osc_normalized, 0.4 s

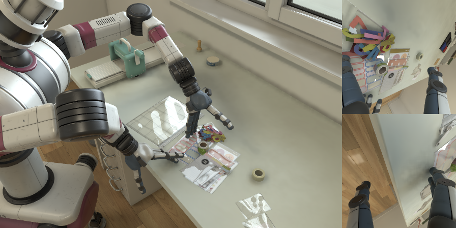R 574 -8 -14, 54 5 -84, 66 59 46, 126, tips 0 -76 145, 23 74 147, 0 74 147, -23 103 129. L 741 145 73, 51 -38 -77, 73 -27 62, 126, tips 0 76 145, 23 -101 130, 0 -101 130, -23 -101 130. Camera 760 -662 835, -15 74 -65, 98 17 -3

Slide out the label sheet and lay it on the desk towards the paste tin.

[-0.004, 0.014, 0.081, 0.000, 0.000, 0.000, -1.00, 0.000, 0.000, 0.000, 0.000, 0.012, -0.009, 0.000, 0.000, 0.000, 0.000, 0.000, 0.000, 0.009, 0.061, -0.008, 0.000, 0.000, 0.000, -1.00, 0.000, 0.000, 0.000, 0.000, 0.000, 0.000, 0.000, 0.000, 0.000, 0.000, 0.000, 0.000]
